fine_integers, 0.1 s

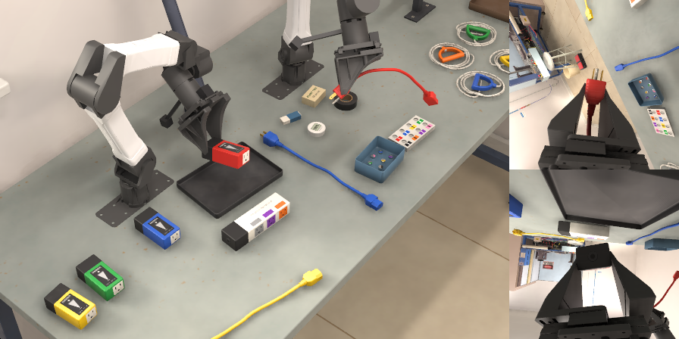R 166 -146 118, 81 -6 -58, -11 96 -25, 50. L 392 45 275, 54 -42 -73, -45 59 -67, 27. Camera 1185 -1160 1387, -48 55 -68, 76 65 -2
16623,-14588,11842,-2686,21858,-2147,4955,39200,4541,27494,-9133,24421,-8804,2703

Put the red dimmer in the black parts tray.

16184,-14816,10167,-1205,22361,-1489,3955,39200,4545,27484,-9138,24427,-8796,1703
